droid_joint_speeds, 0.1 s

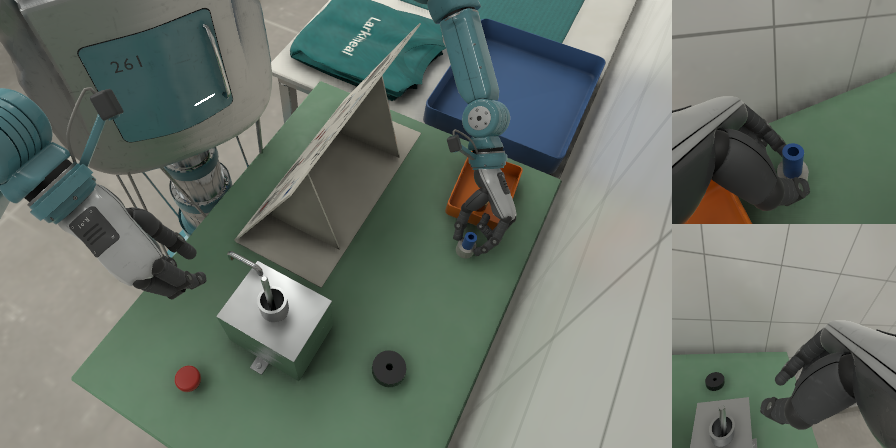R joints 57 23 -32 118 44 -99 65, 491 -74 327, 2 47 -88, 100 -3 0, 10, tips 16 29 125, 15 65 125, 6 44 74. L joints 34 63 -59 77 115 -13 4, 514 377 30, 19 -62 -76, -95 -30 0, 17, tips 16 -24 124, 15 -68 125, 7 -44 66. Torso joints 401. Base. Camera 798 -51 840, -46 24 -85, 48 88 -1

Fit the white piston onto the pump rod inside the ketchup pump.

[0.00, 0.00, 0.00, 0.00, 0.00, 0.00, 0.00, 0.90, 0.000, 0.000, 0.000, 0.000, 0.000, 0.000, 0.000, 0.000, 0.000, -0.13, -0.09, 0.16, -0.11, 0.10, -0.04, -0.21, 0.87, 0.000, -0.043, 0.000, 0.000, 0.048, 0.000, 0.000, 0.003, 0.030, 0.000, 0.000, 0.000, 0.00]
